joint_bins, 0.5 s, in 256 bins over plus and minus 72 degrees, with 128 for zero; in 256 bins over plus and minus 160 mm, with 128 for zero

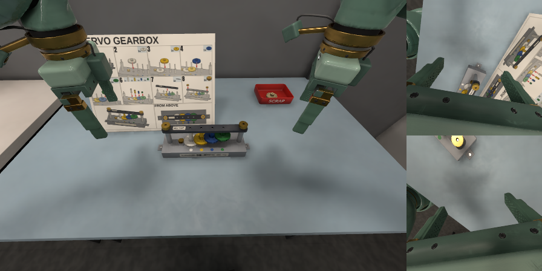R joints 128 60 -88 118 -116 129 142, 446 -265 197, 0 0 -100, 80 -60 0, 110. L joints 115 37 -75 105 155 -138 -144, 497 161 196, 0 0 -100, 100 6 0, 110. Torso joints 185. Base. Head -8 49. Camera 216 -11 414, 65 -9 -75, -14 -99 0

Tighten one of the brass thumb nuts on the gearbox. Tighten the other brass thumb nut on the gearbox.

done
